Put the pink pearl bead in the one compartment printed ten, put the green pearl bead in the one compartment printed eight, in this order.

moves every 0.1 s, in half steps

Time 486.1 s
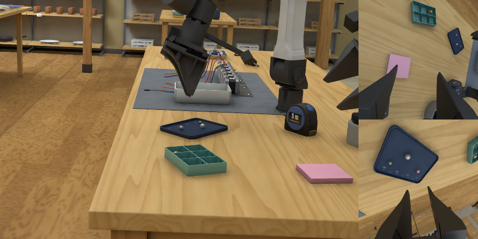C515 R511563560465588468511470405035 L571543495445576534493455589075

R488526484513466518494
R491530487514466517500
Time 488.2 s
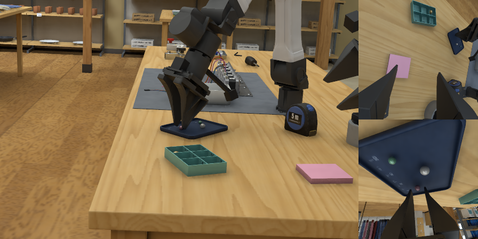C515 R507579554458583464565500424023 L571543495445576534493455589075

R500508500
R497500500500500500497
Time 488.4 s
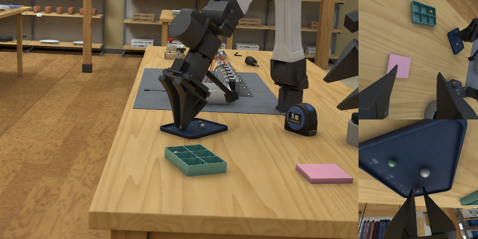C515 R507580554458583464565500424018 L571543495445576534493455589075

hold
R499500498500498500495
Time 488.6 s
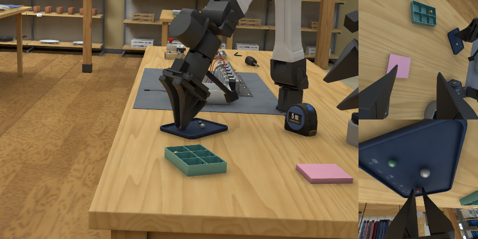C515 R507580554458583464565500424015 L571543495445576534493455589075

hold
R500500497500500500497
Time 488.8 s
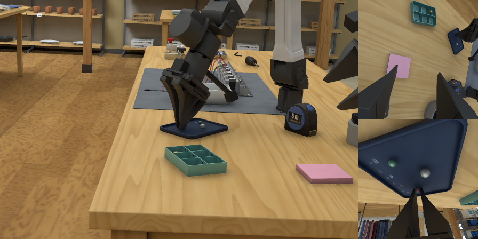C515 R507580554458583464565500424010 L571543495445576534493455589075

hold
hold
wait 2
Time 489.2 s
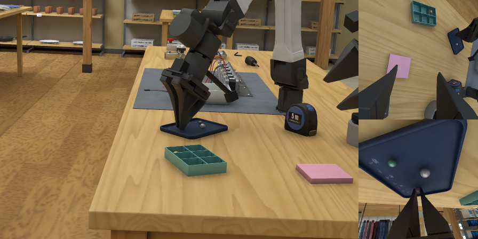C515 R507580554458583464565500424009 L571543495445576534493455589075

R498482497
R498464494498500501500
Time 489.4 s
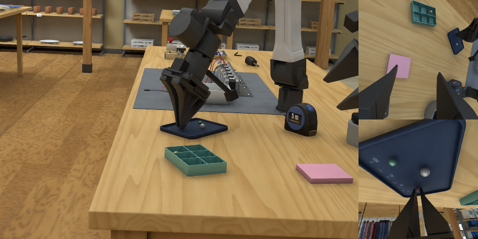C515 R507579554458584465565500424009 L571543495445576534493455589075

R498440480
R502428462496502505500
